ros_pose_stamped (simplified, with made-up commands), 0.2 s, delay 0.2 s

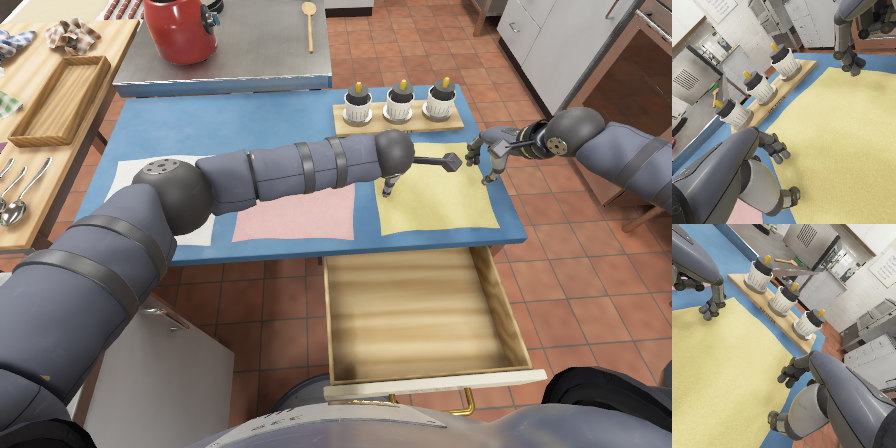R 558 -360 903, 1 0 -100, 99 17 1, 40, tips 15 19 125, 24 74 125, 6 75 125, -10 40 66, -21 39 60. L 562 -159 878, 1 0 -100, -98 22 -1, 40, tips 15 -20 125, 23 -75 125, 6 -75 125, -10 -40 66, -21 -39 60. Base. Head -5 58. Camera 119 -6 1429, 53 -5 -85, -9 -100 0
right_pose: {position: {x: 0.5582, y: -0.3603, z: 0.9035}, orientation: {x: 0.644, y: 0.765, z: 0.004, w: 0.002}}
right_gripper: {position: 0.0400}
right_thumb: {thumb_x: 0.0151, thumb_y: 0.0194, thumb_z: 0.1246}
right_index: {index_x: 0.0236, index_y: 0.0741, index_z: 0.1251}
right_middle: {middle_x: 0.0060, middle_y: 0.0747, middle_z: 0.1250}
right_ring: {ring_x: -0.0101, ring_y: 0.0404, ring_z: 0.0665}
right_little: {little_x: -0.0212, little_y: 0.0392, little_z: 0.0596}
left_pose: {position: {x: 0.5622, y: -0.1586, z: 0.8782}, orientation: {x: -0.626, y: 0.780, z: -0.004, w: 0.003}}
left_gripper: {position: 0.0401}
left_thumb: {thumb_x: 0.0151, thumb_y: -0.0196, thumb_z: 0.1246}
left_index: {index_x: 0.0234, index_y: -0.0746, index_z: 0.1252}
left_middle: {middle_x: 0.0064, middle_y: -0.0748, middle_z: 0.1250}
left_ring: {ring_x: -0.0100, ring_y: -0.0404, ring_z: 0.0662}
left_little: {little_x: -0.0213, little_y: -0.0392, little_z: 0.0596}
base: {forward: 0.0000, left: 0.0000, turn_left: 0.000}
head: {pan: -0.088, tilt: 1.011}

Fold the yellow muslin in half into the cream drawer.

right_pose: {position: {x: 0.5589, y: -0.3585, z: 0.8778}, orientation: {x: 0.644, y: 0.765, z: 0.005, w: 0.003}}
right_gripper: {position: 0.0403}
right_thumb: {thumb_x: 0.0153, thumb_y: 0.0195, thumb_z: 0.1246}
right_ring: {ring_x: -0.0102, ring_y: 0.0402, ring_z: 0.0661}
right_little: {little_x: -0.0210, little_y: 0.0391, little_z: 0.0596}
left_pose: {position: {x: 0.5624, y: -0.1590, z: 0.8762}, orientation: {x: -0.626, y: 0.780, z: -0.004, w: 0.003}}
left_gripper: {position: 0.0403}
left_thumb: {thumb_x: 0.0152, thumb_y: -0.0194, thumb_z: 0.1246}
left_index: {index_x: 0.0234, index_y: -0.0747, index_z: 0.1252}
left_middle: {middle_x: 0.0059, middle_y: -0.0747, middle_z: 0.1251}
left_ring: {ring_x: -0.0100, ring_y: -0.0404, ring_z: 0.0665}
left_little: {little_x: -0.0210, little_y: -0.0393, little_z: 0.0589}
base: {forward: -0.0001, left: 0.0000, turn_left: 0.000}
